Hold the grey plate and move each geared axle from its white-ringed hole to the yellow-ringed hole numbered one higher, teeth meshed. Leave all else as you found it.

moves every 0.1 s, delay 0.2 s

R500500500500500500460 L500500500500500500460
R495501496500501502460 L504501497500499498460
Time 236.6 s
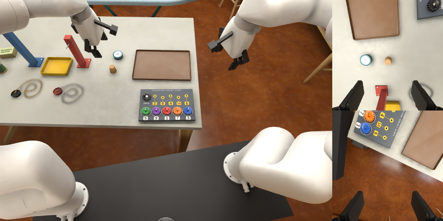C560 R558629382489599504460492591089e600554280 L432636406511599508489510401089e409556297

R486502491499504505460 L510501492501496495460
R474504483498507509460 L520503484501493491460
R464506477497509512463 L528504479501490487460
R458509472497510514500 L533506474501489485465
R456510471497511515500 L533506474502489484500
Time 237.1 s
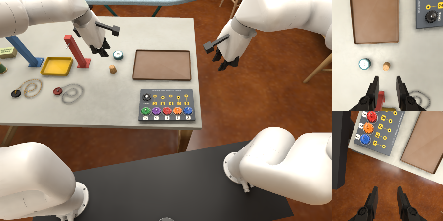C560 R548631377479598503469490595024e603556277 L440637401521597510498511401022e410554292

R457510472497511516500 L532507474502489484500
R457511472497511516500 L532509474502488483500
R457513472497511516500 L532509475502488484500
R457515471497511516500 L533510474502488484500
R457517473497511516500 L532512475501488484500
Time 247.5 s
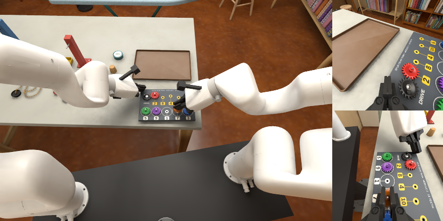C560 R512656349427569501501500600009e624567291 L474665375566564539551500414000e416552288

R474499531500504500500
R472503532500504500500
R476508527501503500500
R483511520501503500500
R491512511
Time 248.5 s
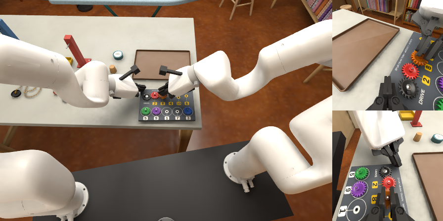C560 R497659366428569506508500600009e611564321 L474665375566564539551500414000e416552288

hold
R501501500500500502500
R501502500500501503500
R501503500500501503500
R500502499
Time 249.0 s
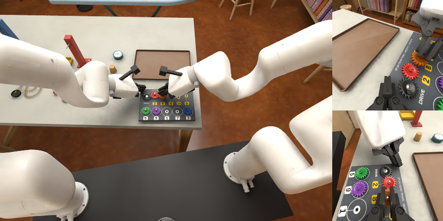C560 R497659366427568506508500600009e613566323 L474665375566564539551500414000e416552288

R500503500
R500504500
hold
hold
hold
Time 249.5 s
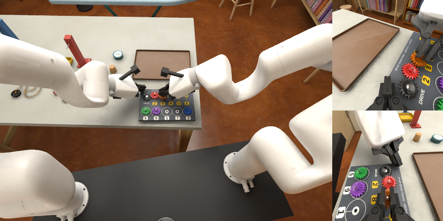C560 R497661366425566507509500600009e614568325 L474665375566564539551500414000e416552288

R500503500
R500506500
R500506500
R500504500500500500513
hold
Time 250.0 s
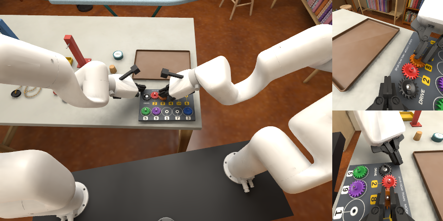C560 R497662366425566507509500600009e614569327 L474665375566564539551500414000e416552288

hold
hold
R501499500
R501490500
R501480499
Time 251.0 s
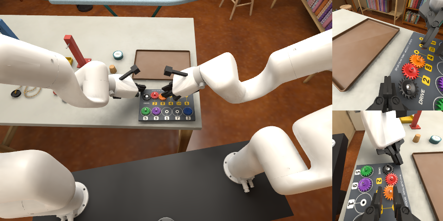C560 R504655361426567507509499600022e619565310 L474665375566564539551500414000e416552288

R543502471499499498500e512513414
R535506476499499498500
R525508482
R513507491
R505503497
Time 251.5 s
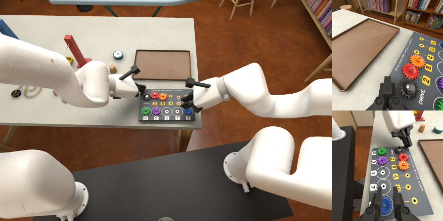C560 R522657349429570506508499600022e624570273 L474665375566564539551500414000e416552288

R501501500
hold
hold
hold
R500507500
R500514501
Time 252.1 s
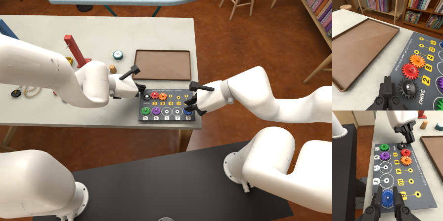C560 R524658348428570506508500600022e624571271 L474665375566564539551500414000e416552288

R500514500
R500508500
hold
hold
hold
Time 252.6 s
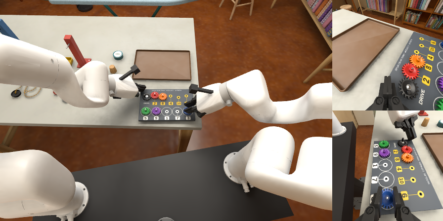C560 R524663348428570505507500600022e624569278 L474665375566564539551500414000e416552288

R500500501500500500478
hold
hold
hold
hold
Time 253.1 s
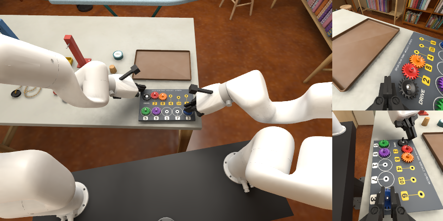C560 R524663348428570505507500600009e624569278 L474665375566564539551500414000e416552288

hold
R500498500
R500494500
R500487500
R500482500
R497482504500499500500
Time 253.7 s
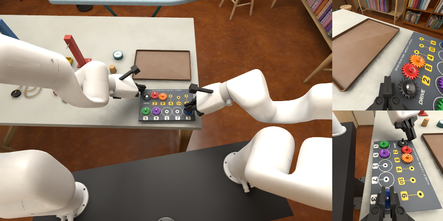C560 R524660348429570505508500600009e624570274 L474665375566564539551500414000e416552288

R491487510500497500500
R483492519500495500500
R475495527500493500500
R470499533500492500500
R469504535500492500500
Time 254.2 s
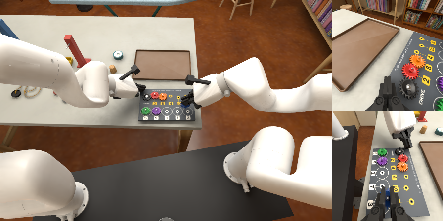C560 R518654355428570501501500600009e623566286 L474665375566564539551500414000e416552288

R473508530500493500500
R481512522501495500500
R489512513501497500500
R496508506
R499503501
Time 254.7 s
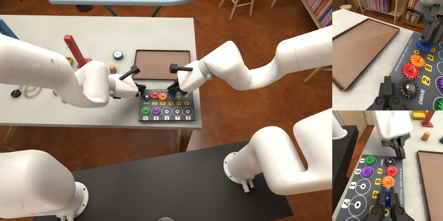C561 R506658368429570492490500599009e613562313 L474665375566564539551500414000e416552287

hold
hold
hold
R500501500
R500502500
R500502500
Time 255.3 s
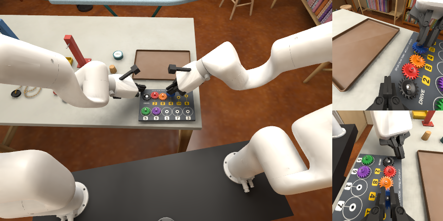C560 R506659368429570493490500599009e612562314 L474665375566564539551500414000e416552288

R500503500
R500503500
R500504500
hold
hold
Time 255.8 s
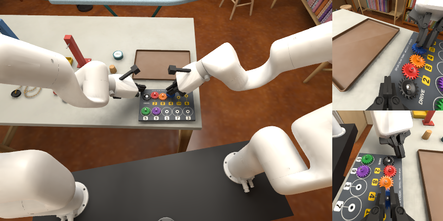C560 R506660368429570493490500599009e612563315 L474665375566564539551500414000e416552288

hold
R500503500
R500506500
R500506500
R500504500500501500513
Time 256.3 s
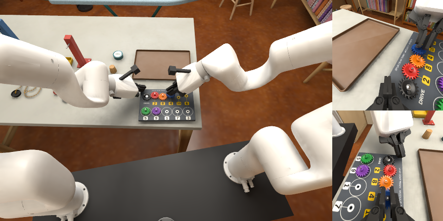C560 R506661368429570493490500599009e612563317 L474665375566564539551500414000e416552288

hold
hold
hold
R500499500
R500489500
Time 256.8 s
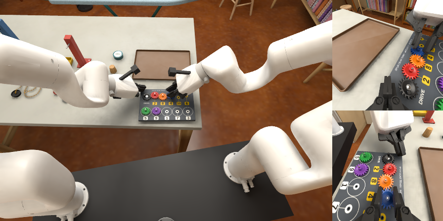C560 R506663368429570493491500600022e612563317 L474665375566564539551500414000e416552288

R499480499
R495481494500502500500
R490488486500505500500
R482494477500509500500
R476496471500512501500
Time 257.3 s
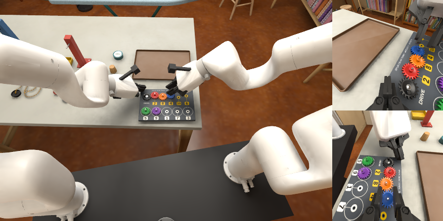C560 R504656366429570495493500600022e613562311 L474665375566564539551500414000e416552288

R473500466500513501500
R474502466500513501500
R479505472500511501500
R486508480500509501500
R493507491
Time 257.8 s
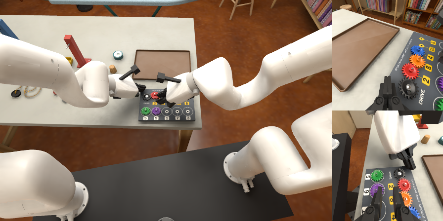C560 R493655352428569509512500599022e609562319 L474665375566564539551500414000e416552288

R497504496
hold
R500501500
hold
hold
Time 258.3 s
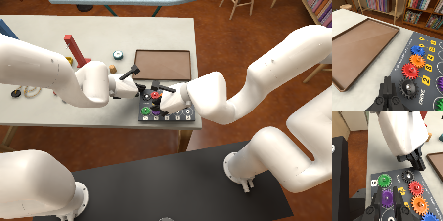C560 R490658348428569513518500598022e606564326 L474665375566564539551500414000e416552288

hold
R500507500
R500513500
R500514500
R500508500
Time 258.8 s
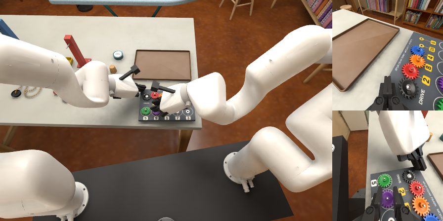C560 R490660348429569513518500598022e605565329 L474665375566564539551500414000e416552287

R500504500
hold
hold
R501500500500500500478
hold
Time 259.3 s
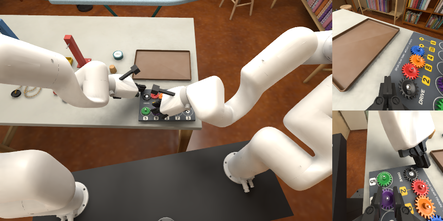C560 R490663348428569513518500598022e604567333 L474665375566564539551500414000e416552288

R500500500
hold
hold
R500496500
R500490500
R500484500
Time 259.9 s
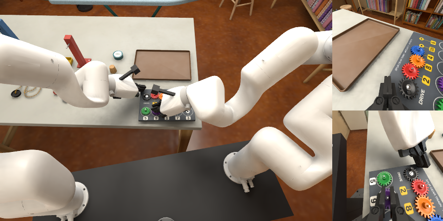C560 R490663348429569513518500598009e604567332 L474665375566564539551500414000e416552288

R501481501
R508484506
R517490513500499500500
R529495522500498500500
R537497528
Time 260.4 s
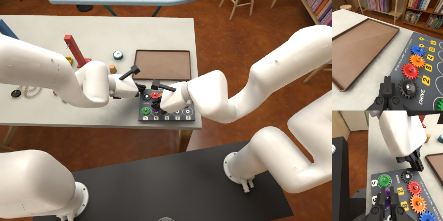C560 R492655349429569513518500598009e610562317 L474665375566564539551500414000e416552288

R541500531500497500500
R541505531e511501469
R533510525499498500500
R523513517
R511510509500499500500
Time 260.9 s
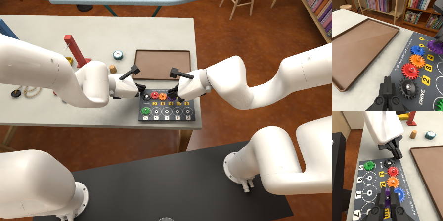C560 R510655363428569511515499599009e618563301 L474665375566564539551500414000e416552288

R503506503
hold
hold
hold
R500500499
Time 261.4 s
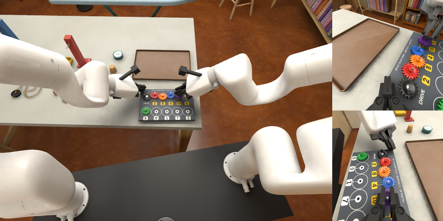C560 R515659366428569510513500599009e618563303 L474665375566564539551500414000e416552288

R500501499
R500502500
R500503500
R500503500
R500503500
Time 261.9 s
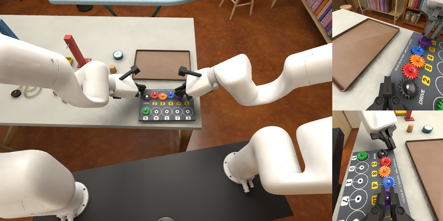C560 R515660366428569510513500599009e619564303 L474665375566564539551500414000e416552288

R500503500
hold
hold
hold
R500503500
R500506500
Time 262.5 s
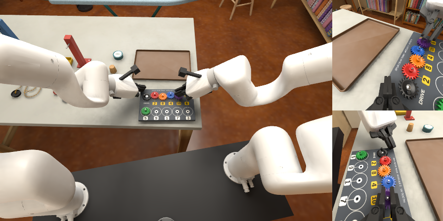C560 R515661366428569510513500599009e619564304 L474665375566564539551500414000e416552288

R500506500
R500504500500500500513
hold
hold
hold
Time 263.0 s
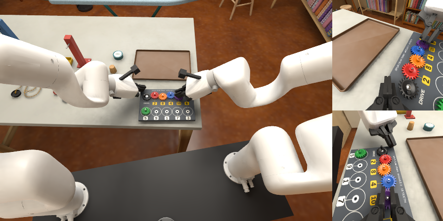C560 R515663366428568510513500599020e619565307 L474665375566564539551500414000e416552288

R500498500
R500489500
R499480500
R492482496500502500500
R482489491499503500500
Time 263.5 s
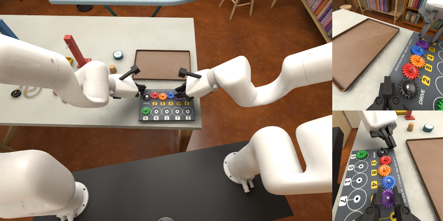C560 R514659366428568510513499599022e619563302 L474665375566564539551500414000e416552288

R469495484499505500500
R461495481500507500500
R456498475500507500500
R454499476501507500500
R455502477501508500500
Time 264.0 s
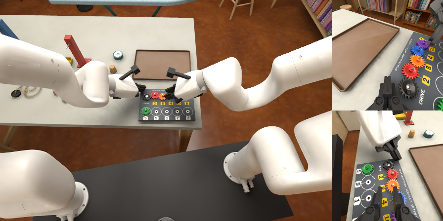C560 R499655358429569516522501598022e613562313 L474665375566564539551500414000e416552288

R456503478501508500500e443498546
R465506481501506500500e446499534
R474507487501505500500
R487506493
R494504498
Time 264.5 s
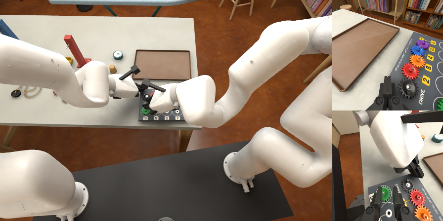C560 R480657348431569524532500595022e589561332 L474665375566564539551500414000e416552288

hold
hold
hold
R500507500
R500514500
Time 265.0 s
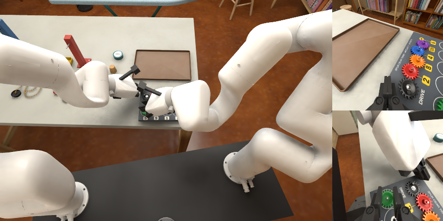C560 R479658348431568525533500594022e585562334 L474665375566564539551500414000e416552288

R500514500
R500508500
R500504500
hold
hold
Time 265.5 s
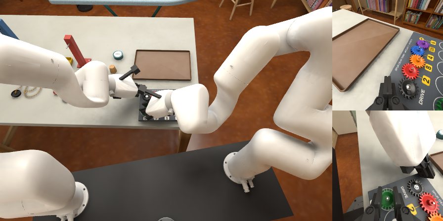C560 R479663348431568525533500594022e582565339 L474665375566564539551500414000e416552288

R501500500500500500490
R501500500500500500490
R500501500500500500490
R500501500500500500494
R500500500500500500489
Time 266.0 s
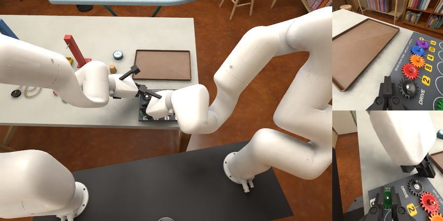C560 R479663348431568525533500594011e582565339 L474665375566564539551500414000e416552288

hold
hold
R500496500
R500491500
R500484500
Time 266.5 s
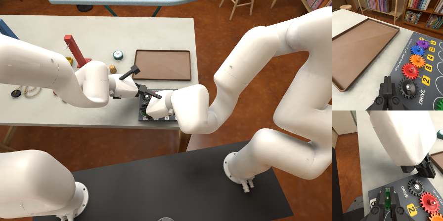C561 R479662348431568525533500594009e583565339 L474665375566564539551500414000e416552288

R501481501e515487478
R509484504e523492481
R518491509
R531495514499498500500
R539496519
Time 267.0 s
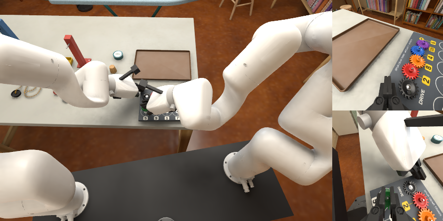C560 R482655349432569525534499594009e591560330 L474665375566564539551500414000e416552288

R544498520500498500500
R544499521500498500500
R545500521500497500500
R546502521
R546505521499498500500
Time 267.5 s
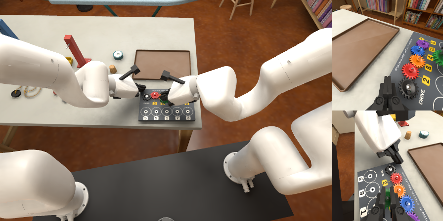C560 R503654359431568523530499595009e615562309 L474665375566564539551500414000e416552288

R544507521499498500500
R535509517e501500476
R525510512500499500500e499499490
R512508506
R505505504
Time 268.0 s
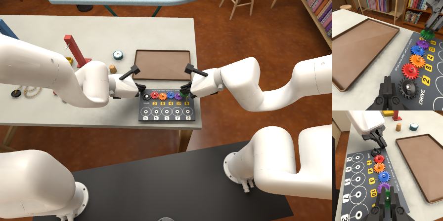C560 R522658367430568520527500596009e619563292 L474665375566564539551500414000e416552288

hold
hold
R500500500
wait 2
R500500499500499500500
R500501499
R500502500500499500500
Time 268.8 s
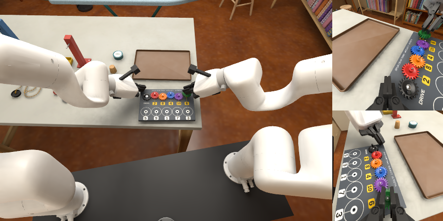C560 R523659368430569520527500596009e619563293 L474665375566564539551500414000e416552288

R500503500
R500503500
R500504500
hold
hold
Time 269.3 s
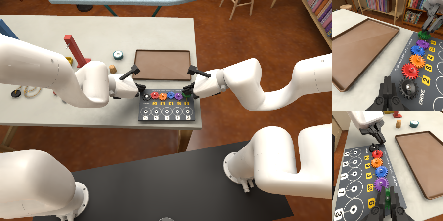C560 R523660368430568519526500597009e619563295 L474665375566564539551500414000e416552288

hold
R500503500
R500506500
R500506500
R500503500500500500513
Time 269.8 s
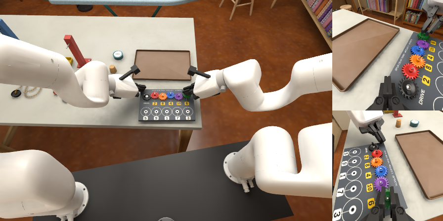C560 R523661368430568519526500597009e620564297 L474665375566564539551500414000e416552288

hold
hold
hold
R500498500 L500500499
R500488500 L500490499
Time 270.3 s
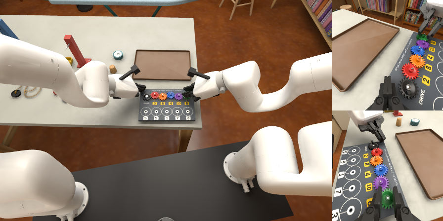C560 R523663368430568519526500597022e620564298 L474665375566564539551500414000e416552288

R501475500500500500532 L498477499500500500540
R509462501 L491461501501500500540
R519457501 L481457500500500500540
R534460502 L466459501500500500540
R542471502 L458471500499500500530
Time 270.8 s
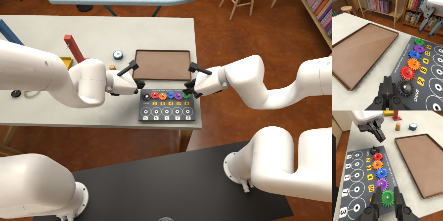C561 R525652368430568520526499596040e616562278 L472655375566564539551500414014e417549274

R532484501 L468486499
R515494500 L487495499
L499500500
hold
hold
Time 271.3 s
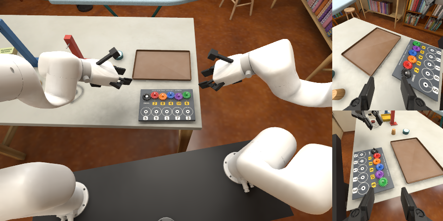C560 R538642368430568519526500597054e613566262 L459644375566565539551500414053e418548265

hold
hold
R499500501
hold
hold
R500499500
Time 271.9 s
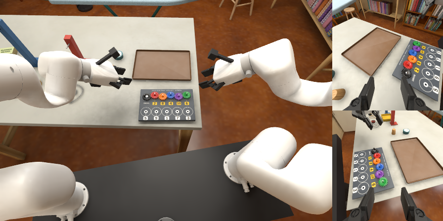C561 R538642369430568519526500597054e613566263 L459644375566565539551500414053e418548265

hold
hold
hold
hold
hold
hold
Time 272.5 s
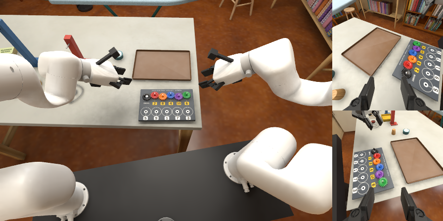C560 R538641369430568519526500597054e613566263 L459644375566565539551500414053e418548265

hold
hold
hold
hold
hold
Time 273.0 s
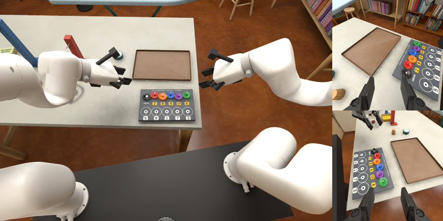C560 R538641369430568519526500597054e613566263 L459644375566565539551500414053e418548265

done
